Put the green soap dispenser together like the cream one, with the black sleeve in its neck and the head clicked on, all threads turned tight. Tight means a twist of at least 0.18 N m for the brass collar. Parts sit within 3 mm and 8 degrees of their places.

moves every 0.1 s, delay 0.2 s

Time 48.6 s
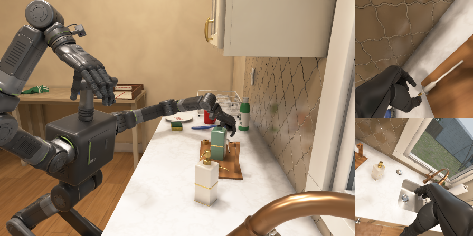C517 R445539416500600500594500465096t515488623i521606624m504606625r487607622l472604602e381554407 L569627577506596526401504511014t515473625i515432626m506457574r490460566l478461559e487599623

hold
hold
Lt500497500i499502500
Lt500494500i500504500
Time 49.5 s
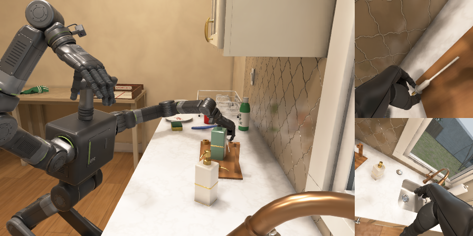C517 R445539416500600500594500465096t515488623i521606624m504606625r487607622l472604602e381554407 L569631577507596525401504511005t515466625i515437626m506457574r490460566l478461559e487600623

Lt500499500i500503500
Lt501495498i501505498
Lt501490496i501510496m500500497r500500497l501500498
Lt501487495i502512495
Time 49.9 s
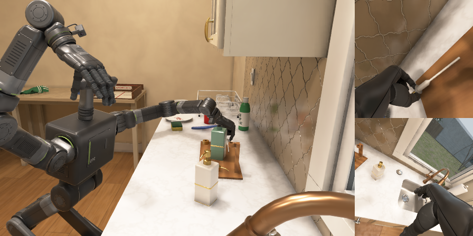C517 R445539416500600500594500465096t515488623i521606624m504606625r487607622l472604602e381554407 L569631577507596525401504511001t515464625i515440626m506457574r490460566l478461559e487600623

Lm500500497l501499497
Lm500500497r500500497
Lm500500497l500500498
Lm500500497r500500497l500500498
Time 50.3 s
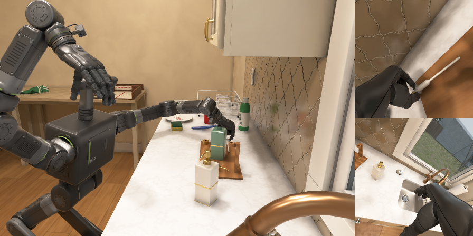C517 R445539416500600500594500465096t515488623i521606624m504606625r487607622l472604602e381554407 L569631577507596525401504511000t515463624i516441625m507456570r490460562l479460556e487600623

hold
L499496500m500500497r500500497l500499498
L499492500
L499483499502501500500
L499473499507504499500m500500497r499499498l500499498
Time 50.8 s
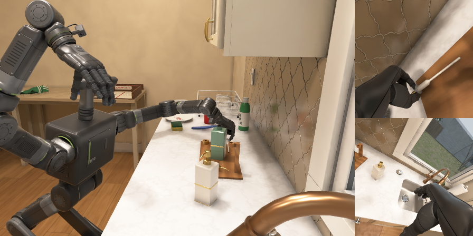C517 R445539416500600500594500465096t515488623i521606624m504606625r487607622l472604602e381554407 L569629577507596526401504511000t515463624i516441625m507456566r491460558l479459553e487600623

L498460498512506498500
L498448497517509497500
L497439497520510497500m500499499r500499499l500500499e506472483
L497436497521510496500e505470483
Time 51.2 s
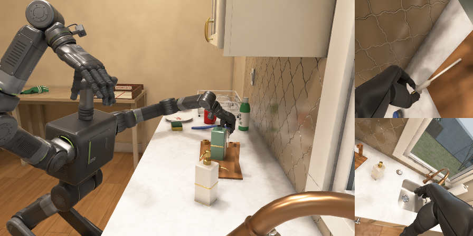C517 R445539416500600500594500465096t515488623i521606624m504606625r487607622l472604602e381554407 L569615577511591539402504519000t515463624i516441625m507456564r490459557l478458552e489594619

L497436498521510494500e501470484
L497435498521511493500r500498499
L495439495521512493500
L492444489521512492500
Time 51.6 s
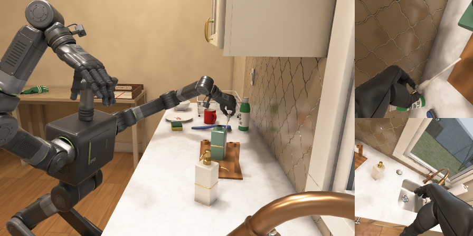C517 R445539415500600500594500465096t515488623i521606624m504606625r487607622l472604602e381554407 L568589577525575561406503534000t515463624i516441625m507455563r490458556l478459551e490582613

L488453479522513489500
L483463469523513487500e497484492
L479473458523514486500e498485490
L475480449524515484500e500487487
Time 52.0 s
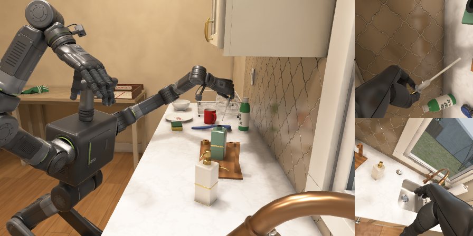C517 R445539416500600500594500465096t515488623i521606624m504606625r487607622l472604602e381554407 L565569569546549574414502551000t515463624i516441625m507455563r490457556l478458551e489575609

L473486445524515483500e502491486
L472487444523515481500e503492484
L473488446521515480500e503493484
L474490449519515480500e502493484
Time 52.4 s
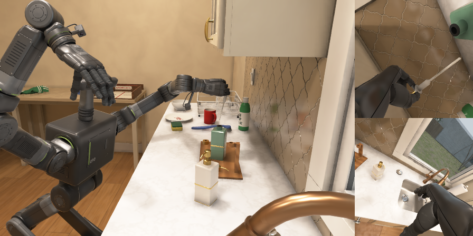C517 R445539415500600500594500465096t515488623i521606624m504606625r487607622l472604602e381554407 L556560547569510572427501569000t515463624i516441625m507455563r490457556l478459551e489570603

L479497460515512484500
L488508477508507490500
L496512491503503496500
L499508499501501499500
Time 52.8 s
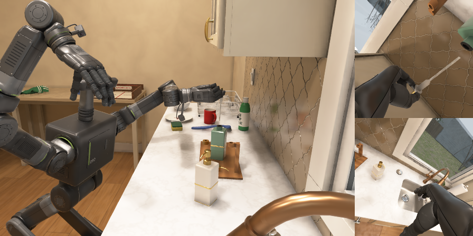C517 R445539415500600500594500465096t515488623i521606624m504606625r487607622l472604602e381554407 L548558530578480559440500580000t515463624i516441625m507455563r490457556l478458551e490569598

hold
hold
hold
hold
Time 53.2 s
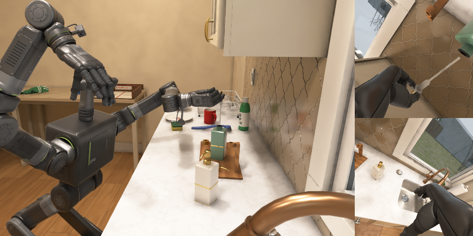C517 R445539415500600500594500465096t515488623i521606624m504606625r487607622l472604602e381554407 L548560529579479558441500581000t515463624i516441625m507455563r490457556l478458551e491570598

hold
L500499502t502489497
L500499503
L500499503
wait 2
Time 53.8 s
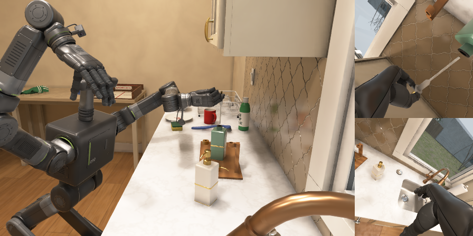C517 R445539415500600500594500465096t515488623i521606624m504606625r487607622l472604602e381554407 L548560530579479558441500580000t515463624i516441625m507455563r490457556l478458551e491570598

L500501502499500501500
L500503502498500502500
L500504502
L499504502
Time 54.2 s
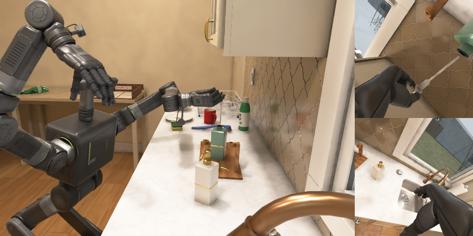C517 R445539415500600500594500465096t515488623i521606624m504606625r487607622l472604602e381554407 L548562530579481558441500580000t516463625i516441625m507455563r490457556l478458551e491570598

L499505502
L499505501
hold
hold
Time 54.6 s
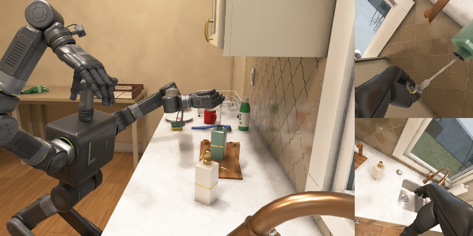C517 R445539415500600500594500465096t515488623i521606624m504606625r487607622l472604602e381554407 L548564530579481558441500580000t516463625i516441625m507455563r490457556l478458551e492572598

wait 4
L498499501
hold
hold
hold
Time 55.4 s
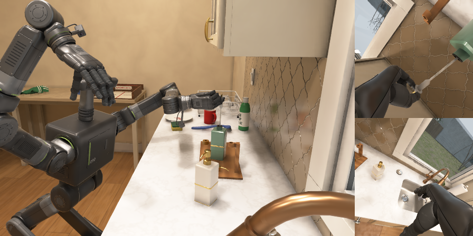C517 R445539415500600500594500465096t515488623i521606624m504606625r487607622l472604602e381554407 L548564530579481558441500580000t516463625i516441625m507455563r490457556l478458551e492572598

L499514501
L500530501e505510500
L501543502e507515499
L500544502e508518499
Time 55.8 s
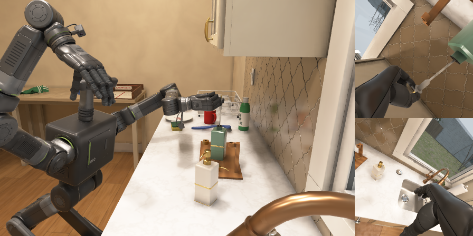C517 R445539415500600500594500465096t515488623i521606624m504606625r487607622l472604602e381554407 L548570530579481558441500580000t516463625i516441625m507455563r490457556l478458551e493574598

L499537502499500501500t501488496i502511497e507516497
L499524501
L499511501
hold
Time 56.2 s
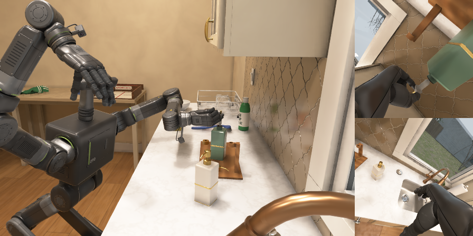C517 R445539415500600500594500465096t515488623i521606624m504606625r487607622l472604602e381554407 L548584530579482558441501581000t515463624i516441626m507455563r490457556l478458551e495579598

hold
hold
L499499501
L499499501500500501500
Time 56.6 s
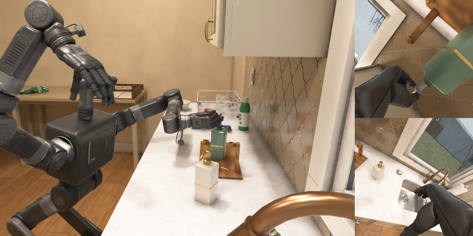C517 R445539415500600500594500465096t515488623i521606624m504606625r487607622l472604602e381554407 L548586530579482558441501581000t515463624i516441626m507455563r490457556l478458551e495580598

L499498501496500506500t502491497i501509497
L499496501491500511500i501508497
L499494501486500518500t502492498i501507498
L500493502482500523500t502493498r500501501
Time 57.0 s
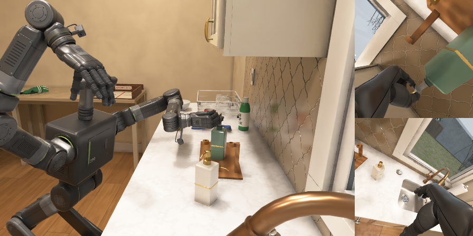C517 R445539415500600500594500465096t515488623i521606624m504606625r487607622l472604602e381554407 L548586530580495559441501581000t515463624i516441626m507455563r490457556l478458551e495580598

L500492502478500528500t501493498m500500501l501500501e496495507
L501492502476501531500i501507498r500501502e496495505
L501492503475501533500m500500502e497498506
L502492504474501533500t501494498l500500501e498501507
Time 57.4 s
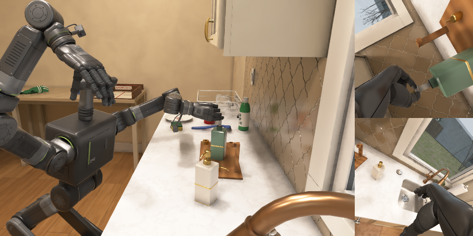C517 R445539415500600500594500465096t515488623i521606624m504606625r487607622l472604602e381554407 L548585530575537555440501580000t515463624i516440626m507455564r490458557l479459552e494578600

L503493505474501533500
L503494505475501532500
L504496504477501530500m500501501r500500501
L504497504479501526500i500506498l501501501
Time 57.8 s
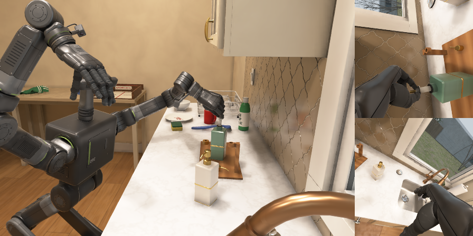C517 R445539415500600500594500465096t515488623i521606624m504606625r487607622l472604602e381554407 L549584531547582532440503580000t515463624i516440626m507455565r490458558l478459552e494579602

L503498504483501521500
L501498503487501516500
L500498502493501509500
hold
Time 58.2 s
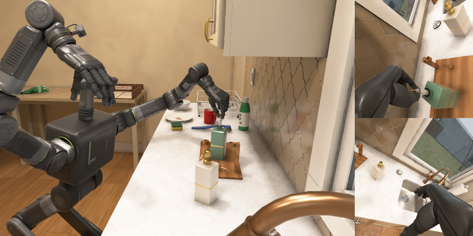C517 R445539415500600500594500465096t515488623i521606624m504606625r487607622l472604602e381554407 L549584531519598509441504580000t515463624i516440626m507456566r490458559l479460553e495582601

hold
hold
L497503500t502490497i502510497
L496507499t502486495i502514495m500499499r500500499l500499499
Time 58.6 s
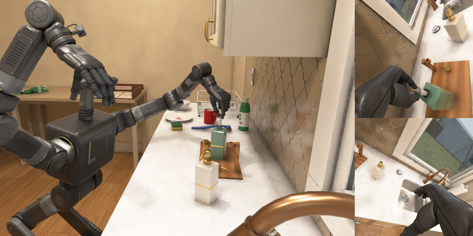C517 R445539415500600500594500465096t515488623i521606624m504606625r487607622l472604602e381554407 L549584531516598507441504581000t515463624i516440626m507456566r490458559l479460553e495582601

L497510500i502515495m500499498r499499498
L499515500t503486495l500499498
L500519501m500500498r500499498
L502522502t502488496i503516494
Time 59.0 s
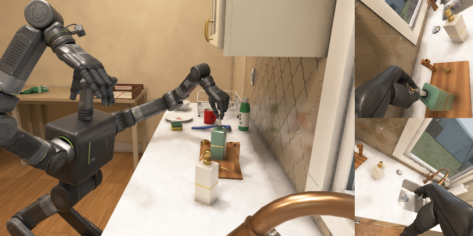C517 R444539415500600500594500465096t515488623i521606624m504606625r487607622l472604602e381554407 L548585530518598506441506581000t514461624i515440626m507455564r490457557l478459552e495584602

L504520502
hold
L504514502
hold
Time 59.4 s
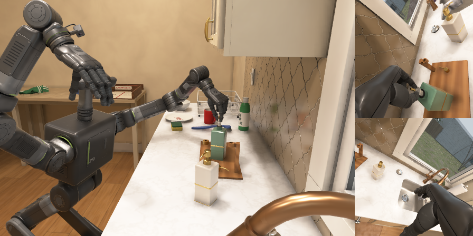C517 R444539415500600500594500465096t515488623i521606624m504606625r487607622l472604602e381554407 L548588530518598506441506581000t513461623i516439626m507455563r490457556l478458551e495585603

hold
L503516502e499503505
L504521502
L504525502
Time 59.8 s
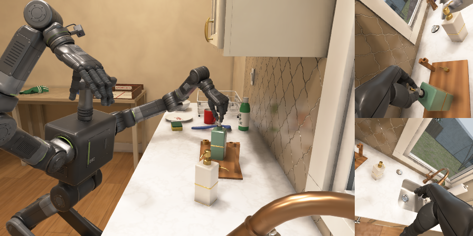C517 R444539415500600500594500465096t515488623i521606624m504606625r487607622l472604602e381554407 L548588530518598506441506581000t513461623i516439626m507455563r490457556l478458551e495585604

L504526502
L504522502
hold
hold
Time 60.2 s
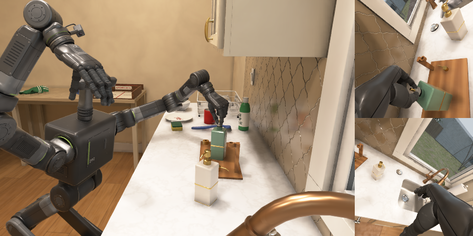C517 R444539416500600500594500465096t515488623i521606624m504606625r487607622l472604602e381554407 L548593531518598506441506581000t513461623i516439626m507455563r490457556l478458551e495587605

L503510501
L503506501t503491497i502512496
L503501501t501497499i501504499
L502498501t499500500i500499500
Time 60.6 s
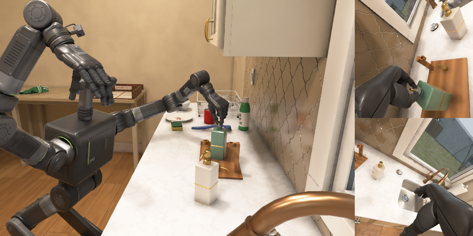C517 R444539415500600500594500465096t515488623i521606624m504606625r487607622l472604602e381554407 L548593531517598507441505581000t513462623i516440626m507455563r490457556l478458551e495587605

L501498501t499501500i499498500
Lt499501500i499497500
Lt500502500i499497500
Lt501507500i500495500m500500502r500501501l500501501
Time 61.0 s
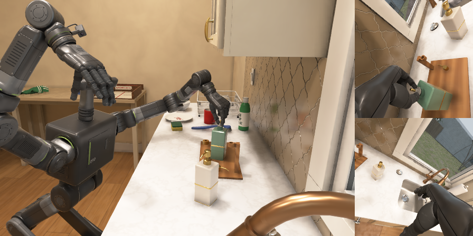C517 R445539415500600500594500465096t515488623i521606624m504606625r487607622l472604602e381554407 L549592531516598507441504581002t513463624i515438626m507455563r490457556l478458551e495587604

L499499501t502510500m500502504r500500503l500501504
Lm499501507r500501504l500501503
Lm499500506r500501503l501501506
Lm500500503r500503504
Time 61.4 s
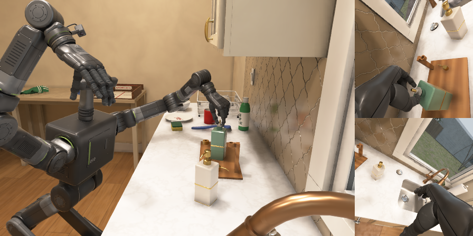C517 R445539415500600500594500465096t515488623i521606624m504606625r487607622l472604602e381554407 L549592531516598507441504581013t514473624i516433626m506457568r490458560l478460554e495586604

Lm500500502r500502504
L499498501m500500502r500502503l500500502
L499491501m500500502r500500502
L499482501m500500502r500500502l500501501
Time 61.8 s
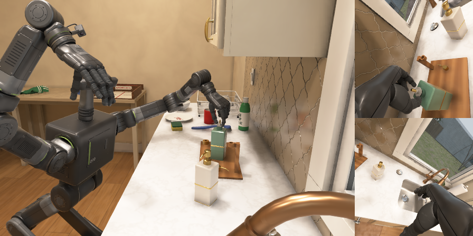C517 R445539415500600500594500465096t515488623i521606624m504606625r487607622l472604602e381554407 L549592531516598507441504581015t515474624i516432626m506457571r490460564l479460559e495586604

L499474500m500500502
L499473500m500500502
L499482501
L499492501
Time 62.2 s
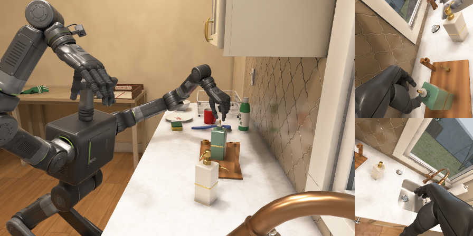C517 R445539415500600500594500465096t515488623i521606624m504606625r487607622l472604602e381554407 L549584531516598507441504581015t515474624i516432626m506457573r490460565l479461560e495582601

hold
hold
hold
hold
Lt500504502i500495501m499500505
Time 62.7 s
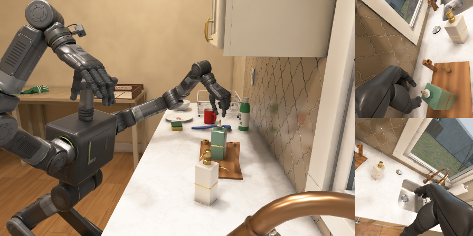C517 R445539415500600500594500465096t515488623i521606624m504606625r487607622l472604602e381554407 L549582531516598507441504581015t515474624i516432626m506457574r490460565l479461560e495581600

Lt500515503i500482502m499497521
Lt500528501i503472500m498476542
Lt501532498i507470498m498445545
Lt501524496i506478496m500446529
Li505489497m502459509
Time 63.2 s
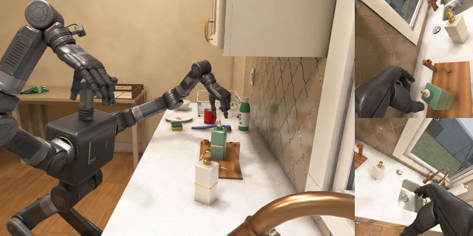C517 R445539415500600500594500465096t515488623i521606624m504606625r487607622l472604602e381554407 L549582531516598507441504581064t515499626i518405627m504436616r490460565l479461560e495581600

Lm502482500
Li502497499
L499499501500499500500t500494501i501500500m501503500
L498501506500496501500t500488502i501505500m500511500
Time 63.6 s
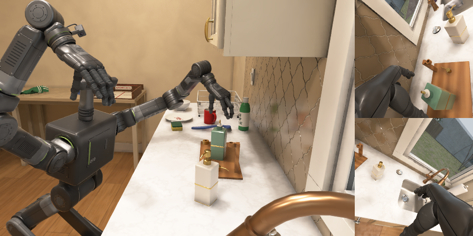C517 R445539415500600500594500465096t515488623i521606624m504606625r487607622l472604602e381554407 L549582531516598507441504581096t515511623i523398625m506395625r490460565l479461560e495581600

L497504513499491501500t500483501i500510500m500512500
L495508522498485502500t500486500m500512500
L493511528498481502500t500489500m500512500
L492513533497478503500t500489500i500505499m500512500e489507528
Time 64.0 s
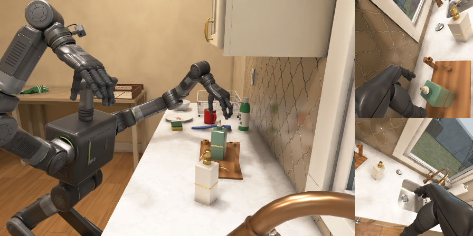C517 R445539415500600500594500465096t515488623i521606624m504606625r487607622l472604602e381554407 L548584535514599508432504573073t515495624i523408627m506407625r490460565l479461560e494582604

L491514536497476503500i500510499m500512500e487505529
L491514537496474502500i500511500m500505500
L491513537496474502500t500497500i500511500m500505500
L491515538496474502500t500498500i500505500
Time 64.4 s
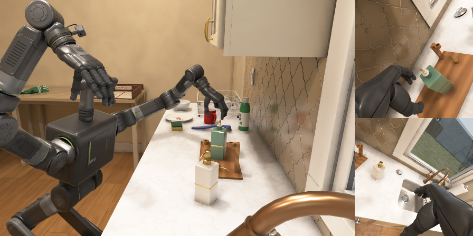C517 R445539416500600500594500465096t515488623i521606624m504606625r487607622l472604602e381554407 L545590549508599507412504547051t515485624i523417625m506421625r490460565l479461560e489585616

L491515537496475502500t500501500i501500500m500501500
L492517534497477501500t500495499i500502499m500503499l500500499
L493520530497479501500t499500500i500501500m500501500l501500500
L494524525497483500500t500495500i500504500m500503500l500500499
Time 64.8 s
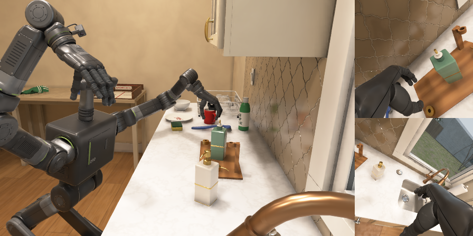C517 R445539416500600500594500465096t515488623i521606624m504606625r487607622l472604602e381554407 L541597565504600503401504509044t515482624i524423625m506424625r490460565l479461559e483590625

L494527520498486500500t500501500i500501500m500499500l500500501
L495530515499490500500m500499500
L497532509499494500500i500499500
L498533505499497500500
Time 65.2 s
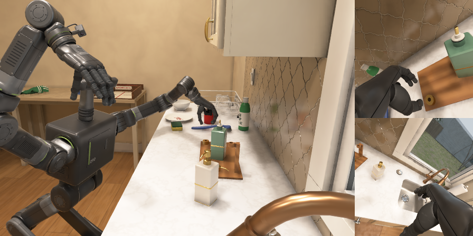C517 R445539416500600500594500465096t515488623i521606624m504606625r487607622l472604602e381554407 L539607572504600501400504492043t515482624i524424625m506424625r490460565l479461560e479595632

L499530502
L499524500e494504506
L499517500
L499508500500500500500
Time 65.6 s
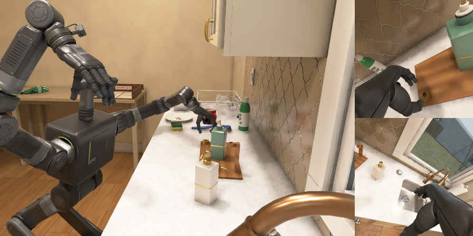C517 R445539416500600500594500465096t515488623i521606624m504606625r487607622l472604602e381554407 L539620573504600500401504489044t515483624i524424625m506424625r490460566l478461560e475599636

L499503500
hold
hold
hold
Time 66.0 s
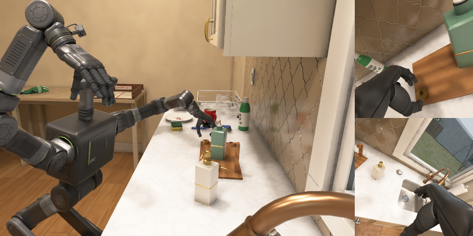C517 R445539416500600500594500465096t515488623i521606624m504606625r487607622l472604602e381554407 L539623573503600500401503489044t515483624i524424625m506424625r490460566l478461560e475599636

hold
hold
L499499499
hold
L500499499
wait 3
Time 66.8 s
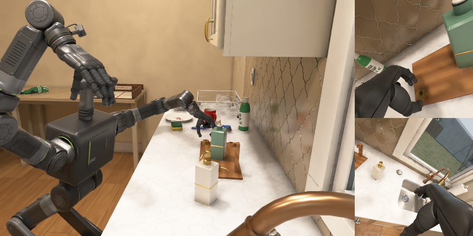C517 R445539416500600500594500465096t515488623i521606624m504606625r487607622l472604602e381554407 L539623573504600500401503489044t515483624i524424625m506424625r490460566l478461560e475599636

L498509501
L498518501
L499522501501499500500
L499517500
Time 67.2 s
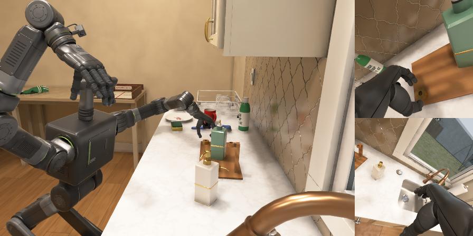C517 R445539416500600500594500465096t515488623i521606624m504606625r487607622l472604602e381554407 L539626573504600500401504489044t515483624i524424625m506424625r490460566l478461560e474601637

L499509500500500500500
hold
hold
Lt500497500i500502500m500502500
